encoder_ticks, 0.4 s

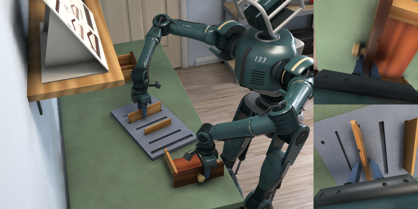R joints 104 57 -125 97 -85 68 40, 462 -333 52, 0 -1 -100, 5 100 -1, 30. L joints 99 31 -122 97 -84 62 -136, 466 147 30, 0 -1 -100, -30 -95 1, 16. Torso joints 417. Base. Camera 1258 1126 1281, -42 -70 -58, -83 55 -6
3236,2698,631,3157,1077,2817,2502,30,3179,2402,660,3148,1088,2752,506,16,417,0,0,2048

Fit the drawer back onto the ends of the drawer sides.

3195,2703,665,3151,1054,2818,2504,30,3179,2403,660,3149,1087,2751,507,0,416,0,0,2048
